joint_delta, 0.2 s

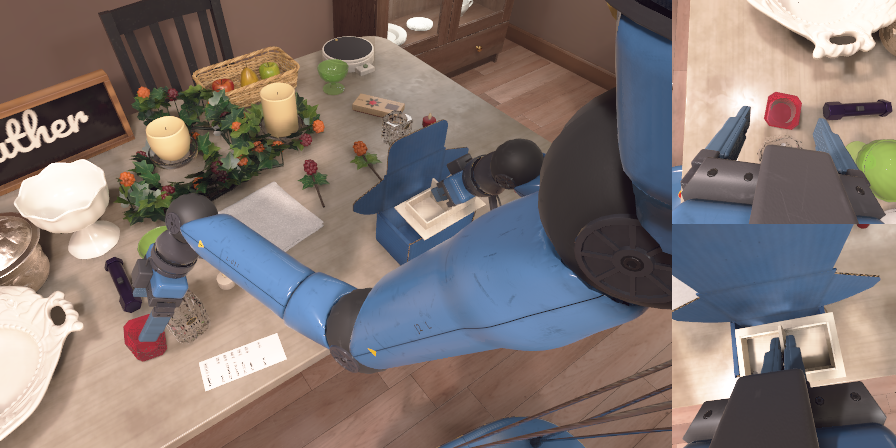R joints -34 1 108 -18 -74 23, 514 0 154, 62 7 -78, 17 -98 5, 7. L joints 29 22 72 -31 -77 63, 509 583 105, 1 57 -82, 100 -1 0, 84. Torso joints 720. Base. Camera -10 424 787, 62 -24 -74, -39 -92 -3

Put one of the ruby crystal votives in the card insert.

R493510473478524510493 L505507467497524506500 B500500500
